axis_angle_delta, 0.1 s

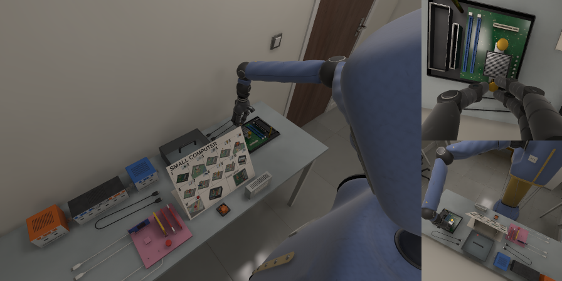R 819 -602 79, 0 -1 -100, -6 100 -1, 8, tips 0 -17 177, 15 15 178, -15 14 177. Base. Camera 135 196 1065, 52 -42 -74, -65 -76 -3

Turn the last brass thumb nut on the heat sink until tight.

position: -0.2 0.1 0.0; rotation: 0.00 0.00 -1.00 24.5; gripper: 0.0; thumb: 0.0 0.8 -0.3; index: 0.0 -0.5 -0.2; middle: 0.0 -0.4 -0.1
base: 0.0 0.0 0.0
